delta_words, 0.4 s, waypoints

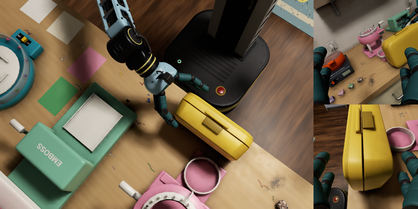R 59 789 241, 67 54 -50, -65 11 -75, 107, tips 19 -61 131, 19 61 131, -19 61 131, -19 -61 131. L 421 678 189, -87 7 -49, -42 43 80, 112, tips 19 66 131, 19 -66 131, -19 -66 131, -19 66 131. Camera 902, -2 96 29, 100 2 0

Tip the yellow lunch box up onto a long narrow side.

R left 43 up 57 away 46 tipaway 0t500500500i500500500m500500500r500500500 L right 0 tipaway 0
